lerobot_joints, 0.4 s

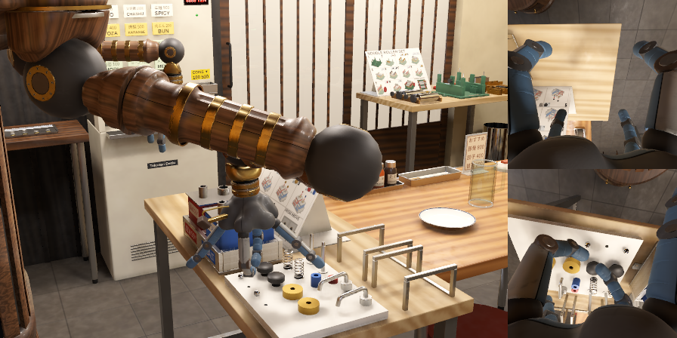R joints 47 78 -113 135 61 -85 39, 446 -131 58, 6 -4 -100, 59 81 0, 23, tips 0 -21 163, 143 0 160, 0 21 163, -146 0 158. L joints 93 87 -93 115 86 -88 -24, 498 570 195, 1 -1 -100, -70 71 -2, 176, tips 0 98 179, 97 0 179, 0 -98 179, -98 0 179. Torso joints 323. Base. Camera -26 -1191 639, 39 87 -29, 91 -42 -2
{"right_j1.pos": 46.5, "right_j2.pos": 78.0, "right_j3.pos": -113.4, "right_j4.pos": 134.9, "right_j5.pos": 61.3, "right_j6.pos": -85.0, "right_j7.pos": 38.9, "right_grip.pos": 12, "right_thumb_x.pos": 0.0, "right_thumb_y.pos": -21.1, "right_thumb_z.pos": 163.4, "right_index_x.pos": 143.2, "right_index_y.pos": 0.0, "right_index_z.pos": 160.1, "right_middle_x.pos": -0.2, "right_middle_y.pos": 21.3, "right_middle_z.pos": 163.3, "right_ring_x.pos": -145.8, "right_ring_y.pos": -0.1, "right_ring_z.pos": 157.7, "left_j1.pos": 93.5, "left_j2.pos": 86.9, "left_j3.pos": -93.2, "left_j4.pos": 115.4, "left_j5.pos": 86.3, "left_j6.pos": -87.6, "left_j7.pos": -23.6, "left_grip.pos": 90, "left_thumb_x.pos": 0.0, "left_thumb_y.pos": 98.0, "left_thumb_z.pos": 179.0, "left_index_x.pos": 97.5, "left_index_y.pos": -0.2, "left_index_z.pos": 178.8, "left_middle_x.pos": 0.0, "left_middle_y.pos": -97.5, "left_middle_z.pos": 179.0, "left_ring_x.pos": -97.9, "left_ring_y.pos": 0.0, "left_ring_z.pos": 178.7, "t1.pos": 322.6, "forward.pos": 0.0, "left.pos": 0.0, "turn_left.pos": 0.0}

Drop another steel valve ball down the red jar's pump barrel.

{"right_j1.pos": 48.4, "right_j2.pos": 78.2, "right_j3.pos": -115.5, "right_j4.pos": 135.0, "right_j5.pos": 59.6, "right_j6.pos": -83.9, "right_j7.pos": 36.9, "right_grip.pos": 12, "right_thumb_x.pos": 0.0, "right_thumb_y.pos": -21.2, "right_thumb_z.pos": 163.4, "right_index_x.pos": 146.8, "right_index_y.pos": 0.0, "right_index_z.pos": 156.8, "right_middle_x.pos": -0.2, "right_middle_y.pos": 21.1, "right_middle_z.pos": 163.3, "right_ring_x.pos": -145.8, "right_ring_y.pos": -0.1, "right_ring_z.pos": 157.8, "left_j1.pos": 93.4, "left_j2.pos": 86.9, "left_j3.pos": -93.3, "left_j4.pos": 115.3, "left_j5.pos": 86.3, "left_j6.pos": -87.6, "left_j7.pos": -23.7, "left_grip.pos": 90, "left_thumb_x.pos": 0.0, "left_thumb_y.pos": 98.3, "left_thumb_z.pos": 179.2, "left_index_x.pos": 97.5, "left_index_y.pos": -0.1, "left_index_z.pos": 178.8, "left_middle_x.pos": 0.8, "left_middle_y.pos": -98.4, "left_middle_z.pos": 179.4, "left_ring_x.pos": -98.1, "left_ring_y.pos": 0.7, "left_ring_z.pos": 178.6, "t1.pos": 322.6, "forward.pos": 0.0, "left.pos": -0.1, "turn_left.pos": 0.0}
